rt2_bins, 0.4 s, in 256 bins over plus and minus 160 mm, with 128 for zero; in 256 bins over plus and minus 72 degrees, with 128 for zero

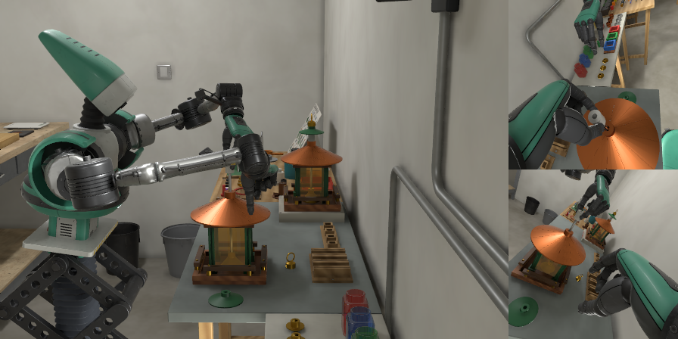R 506 -263 284, -2 34 -94, 11 94 33, 38, tips 14 13 127, 22 84 128, 5 49 109, -10 40 66, -21 40 60. L 433 -13 313, -20 -16 -97, -57 82 -1, 8, tips 15 -31 124, 16 -63 126, 7 -45 63, -10 -43 56, -22 -41 51. Base. Camera 573 -1692 700, -4 97 -23, 100 4 -1

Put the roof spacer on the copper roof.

0 128 128 128 128 128 128 65 128 119 126 125 135 126 129 128 113 128 128 128 128 128 128 128 128 128 128 128 128 255 129 128 128 128 128 128 128 128 128 128 128 128 128 128 128 128 128 128
